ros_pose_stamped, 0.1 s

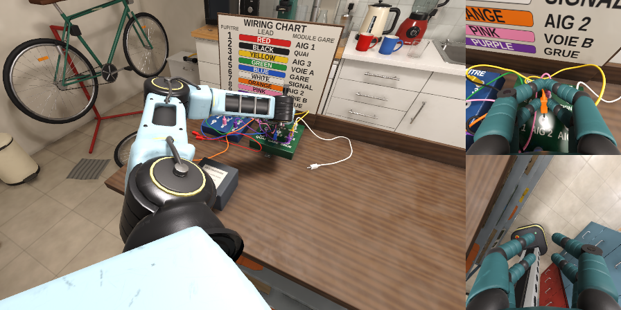R 396 -285 195, 0 0 -100, -23 -97 0, 25, tips 19 -20 131, 19 20 131, -19 20 131, -19 -20 131. L 528 625 88, 52 61 -60, 76 -65 0, 0, tips 18 7 129, 19 -4 129, -19 -10 131, -19 12 131. Base. Head 66 44. Camera 86 76 534, 29 66 -69, 92 -40 0
right_pose: {position: {x: 0.3962, y: -0.2848, z: 0.1950}, orientation: {x: -0.993, y: 0.115, z: 0.000, w: 0.000}}
right_gripper: {position: 0.0246}
right_thumb: {thumb_x: 0.0185, thumb_y: -0.0204, thumb_z: 0.1309}
right_index: {index_x: 0.0186, index_y: 0.0203, index_z: 0.1307}
right_middle: {middle_x: -0.0186, middle_y: 0.0204, middle_z: 0.1309}
right_ring: {ring_x: -0.0186, ring_y: -0.0204, ring_z: 0.1309}
left_pose: {position: {x: 0.5278, y: 0.6252, z: 0.0883}, orientation: {x: -0.812, y: -0.375, z: -0.406, w: 0.187}}
left_gripper: {position: 0.0000}
left_thumb: {thumb_x: 0.0184, thumb_y: 0.0067, thumb_z: 0.1288}
left_index: {index_x: 0.0186, index_y: -0.0036, index_z: 0.1288}
left_middle: {middle_x: -0.0186, middle_y: -0.0099, middle_z: 0.1309}
left_ring: {ring_x: -0.0186, ring_y: 0.0122, ring_z: 0.1309}
base: {forward: 0.0000, left: 0.0000, turn_left: 0.000}
head: {pan: 1.156, tilt: 0.760}

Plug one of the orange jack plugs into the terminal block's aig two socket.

right_pose: {position: {x: 0.3963, y: -0.2846, z: 0.1950}, orientation: {x: -0.993, y: 0.115, z: 0.000, w: 0.000}}
right_gripper: {position: 0.0245}
right_thumb: {thumb_x: 0.0185, thumb_y: -0.0209, thumb_z: 0.1307}
right_index: {index_x: 0.0186, index_y: 0.0210, index_z: 0.1305}
right_middle: {middle_x: -0.0186, middle_y: 0.0208, middle_z: 0.1308}
right_ring: {ring_x: -0.0186, ring_y: -0.0209, ring_z: 0.1308}
left_pose: {position: {x: 0.5272, y: 0.6244, z: 0.0884}, orientation: {x: -0.811, y: -0.373, z: -0.409, w: 0.189}}
left_thumb: {thumb_x: 0.0184, thumb_y: 0.0057, thumb_z: 0.1278}
left_index: {index_x: 0.0186, index_y: 0.0004, index_z: 0.1268}
left_middle: {middle_x: -0.0186, middle_y: -0.0009, middle_z: 0.1269}
left_ring: {ring_x: -0.0186, ring_y: 0.0022, ring_z: 0.1269}
base: {forward: -0.0001, left: 0.0000, turn_left: 0.000}
head: {pan: 1.154, tilt: 0.760}
